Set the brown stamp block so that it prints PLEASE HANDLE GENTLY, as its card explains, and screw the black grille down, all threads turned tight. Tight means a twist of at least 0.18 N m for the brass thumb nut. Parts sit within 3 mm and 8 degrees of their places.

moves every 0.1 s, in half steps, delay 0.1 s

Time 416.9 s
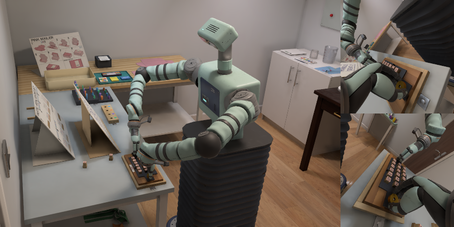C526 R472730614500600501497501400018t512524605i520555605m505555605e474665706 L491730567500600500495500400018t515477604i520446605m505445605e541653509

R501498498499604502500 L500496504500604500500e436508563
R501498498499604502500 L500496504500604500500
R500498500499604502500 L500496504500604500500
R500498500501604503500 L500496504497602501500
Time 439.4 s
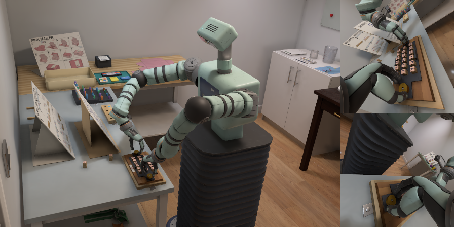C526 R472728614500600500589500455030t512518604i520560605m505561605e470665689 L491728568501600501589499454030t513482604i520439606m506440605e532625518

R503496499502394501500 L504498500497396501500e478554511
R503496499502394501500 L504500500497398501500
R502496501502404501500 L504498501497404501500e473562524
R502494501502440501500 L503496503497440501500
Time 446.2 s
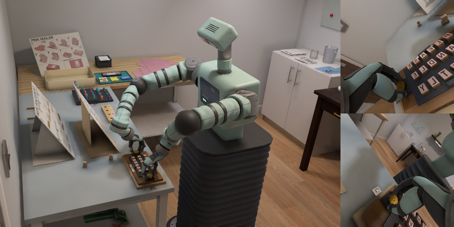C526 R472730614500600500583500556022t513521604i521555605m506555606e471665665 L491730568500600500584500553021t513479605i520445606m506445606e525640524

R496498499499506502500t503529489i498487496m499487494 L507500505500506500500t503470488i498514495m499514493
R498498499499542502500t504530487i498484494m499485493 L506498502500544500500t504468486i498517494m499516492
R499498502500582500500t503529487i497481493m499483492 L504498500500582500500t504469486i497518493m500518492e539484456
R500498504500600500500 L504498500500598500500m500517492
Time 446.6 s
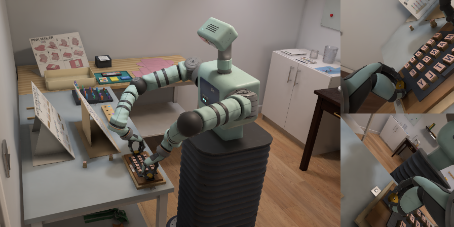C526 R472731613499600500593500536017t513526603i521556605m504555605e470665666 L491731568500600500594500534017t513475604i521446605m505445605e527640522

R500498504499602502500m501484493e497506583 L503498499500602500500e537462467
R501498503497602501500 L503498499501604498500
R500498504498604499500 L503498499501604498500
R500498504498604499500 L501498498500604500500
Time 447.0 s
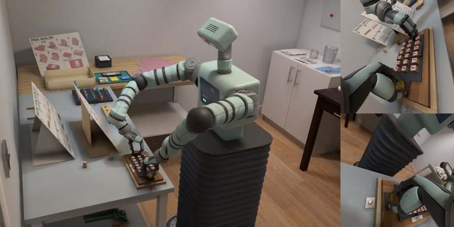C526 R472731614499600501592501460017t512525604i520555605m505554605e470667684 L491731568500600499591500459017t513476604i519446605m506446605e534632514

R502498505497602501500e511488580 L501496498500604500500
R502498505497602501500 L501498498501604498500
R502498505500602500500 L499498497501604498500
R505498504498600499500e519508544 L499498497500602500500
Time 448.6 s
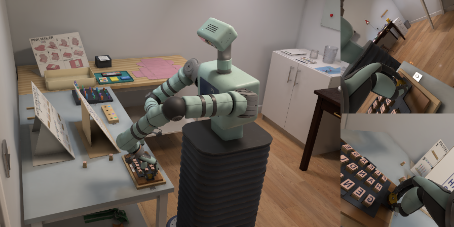C526 R472731615499600500403499478012t506528602i520554605m505550604e489696694 L491731567501600499402501480014t522472603i520444606m503447605e514637544

Rt506509498i499494499m500497499 Lt495491497i500507498m501505498
R503496493t500499500i500501500m500501500 L504496501t501500500i501500500m501500500
Rm500501500 Lt500501500i499499500m500499500
R502494494t501499500i500502500m500502500 L504496500t499501500i499498500m500498500
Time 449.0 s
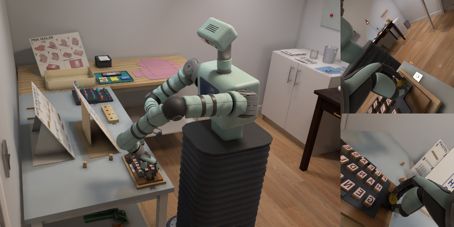C526 R472731614499600500403499478015t504526603i520555605m505552604e489696694 L491731568501600499402500480016t524474604i521443606m504447605e514636544

R501486496t502499500i500502500m500502500 L504488500t498502500i499498500m500497500
R501480496500496500500t503494500i500505500m500506500 L504480500500496500500t497505500i500495500m500494500
R503482499500466500500t506493501m501507500 L504484501500466500500t493507500i500497499m501495500
R502492501502430501500t506494501i500502500 L504492501499430502500t492505501i500499500
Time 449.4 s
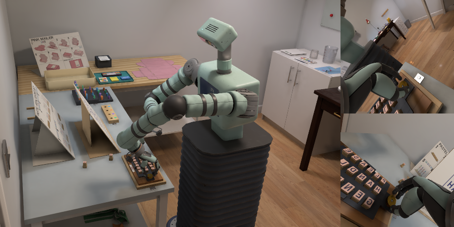C526 R472728613500600500404500473023t506522603i520559605m505556604e488696693 L491728568500600499403500475024t522478604i520439606m503442605e514635543

R502496501502412501500t505497501e462422562 L502496501499412502500t493503501m501498500
R502496501500408500500 L503498499502408501500i500501500m501499500
R502496501499406497500 L503498499502408501500t497500500
R502498501499406497500 L503496499502408501500
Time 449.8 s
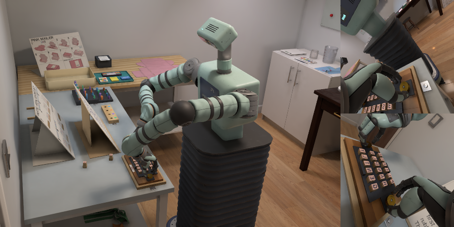C526 R472728614499600501440500420030t512518604i520560605m506561605e481682705 L491728568500600499438499422030t514482605i520439606m505440605e521634531

R502496501501408498500 L503496499502406501500t499500500
R502494501499412497500 L503498499502410501500
R498494499498444499500t501500500 L503496499502442501500
R497496501498480499500
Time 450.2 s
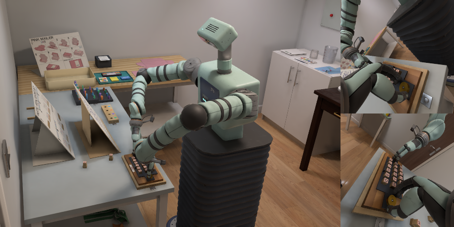C526 R472728614499600501500501400030t512518604i520560605m506561605e475667708 L491728568501600499498499400030t513482604i520440605m505439605e530632519

hold
hold
hold
R503496499
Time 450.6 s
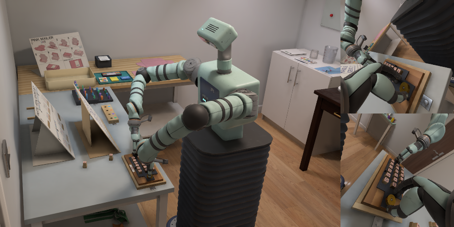C526 R472728614500600500504500400030t513518604i520560605m506561605e475665707 L491728568500600500502500400030t513482604i520440605m505439605e531631518

L503498499
hold
hold
R503508499t500501500i500498500m500499500 L504508500t500498500i500502500m500502500
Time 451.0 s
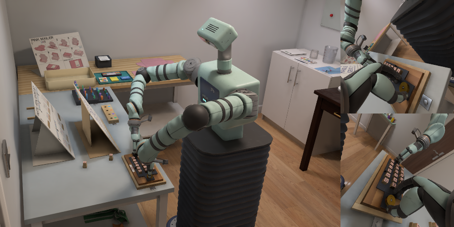C526 R472728614500600500504500400030t513518604i520560605m506561605e475665707 L491728567500600500502500400030t513482604i520440605m505439605e531631518

R501516496t500504500i500496500m500496500 L505514498t500495500i500505500m500504500
R501510498i500496500 L503510497i500505500m500504500
Ri500496500m500496500 Lt500495500i500505500m500504500
Rt500498500i500496500m500496500 L502498501t500501500i500501500m500504500
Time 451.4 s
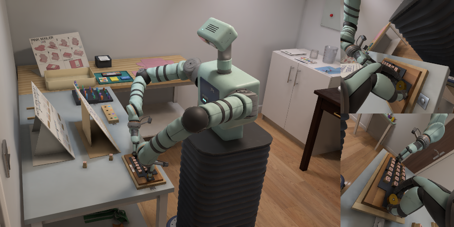C526 R472731613500600500504501400024t513520604i520556605m506557605e475667706 L491731567500600500502500400022t513478605i520444605m505443605e531633517

R502498501i500495500m500496500 L502498501t500494498i499503499m500502499
R503498503i500501500m500496500 L501500498t501481494i498509497m500507497
R502498505500506500500t500506499i499497499m499498499 L502498494500506500500t503470488i498515495m500512494
R504500506500538500500t502519496i498490497m499492497 L501498496500538500500i498515495m499514494
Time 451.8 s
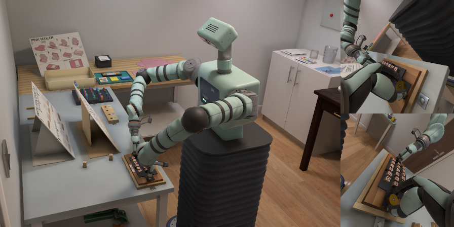C526 R472731613500600500504500400024t513519604i520556606m506554605e475667706 L491731567500600500501500400019t513476604i520445605m505444605e531634517

R505500504500572500500t503530489i498484494m499487493 L498498499499572502500t503471487i497517494m499517493
R504498501500588500500t504529487i497482493m499484492 L498496499500588500500
R502498501499592502500t506529487i497481493m499482492 L500498500498592499500t498473487i498518493m501515493
R502496501499594504500t510529488i496483494 L502498501498592499500i498520492
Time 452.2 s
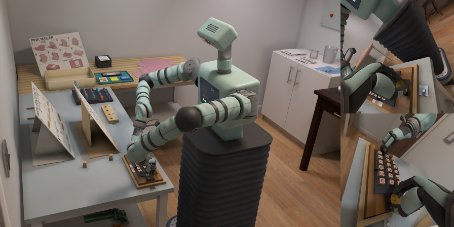C526 R473731614501600501453501412016t507525603i521554605m504554604e479675708 L491731567500600500450500413015t520472603i519443606m503446605e526637523

R505496498499594502500i496481493m500485493 L503498499498592499500t493474487e455504575
R506496496501596503500t513528488 L500496500499592502500
R507496494501588503500 L497496501499586502500t489476489
R507496492499554502500t513525488i497483493 L497496503500554500500t487478490i500517494
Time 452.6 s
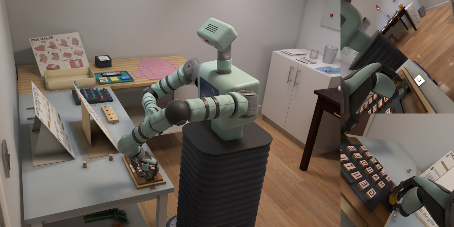C526 R472731614500600500407500463009t502530601i521553605m503550604e485691699 L491731567500600500407500464009t524468602i518447604m505446604e517637537

L497494503497520501500t494479489i500514495m500513494
R509496495500504500500t515525489i496480493m501486494
hold
Rt514517493m501485493 L496494505502500501500
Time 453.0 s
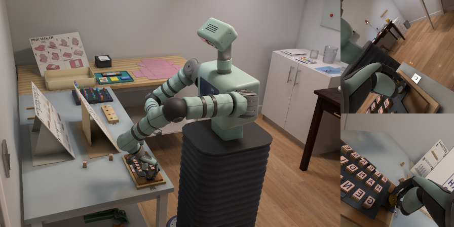C526 R472731614499600500402499478000t503544596i520551605m504548604e489697693 L491731566501600499402500480002t524462600i521450604m505445604e514637543

Ri497480492m500485492 Lt493485492
hold
Rt511512495i500481493m500484492 Lt497489495i498509497m500511496
R513498494t508503500i503485494m499491495 L500494506t498496498i499503499m500504499
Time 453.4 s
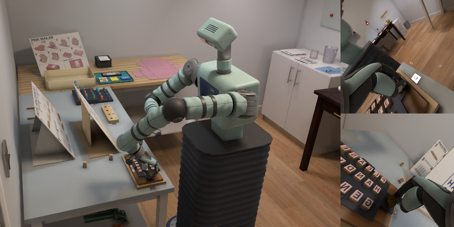C526 R471731614499600500402499478000t505545596i514549605m506548605e489697693 L491731566501600500402501480002t524461599i521450604m505445604e514637543

R511498494t504486505i502499498m499502498 Lt499503501i500499500m500499500
Rt502474507i500511500m499511500 L502496505t498505502
R509498495t503472508i502512500m500511501 Lt498506502i500499500m500498500
Rt505467508i502511500m500509501 L503496503t498506502i500499500m500498500
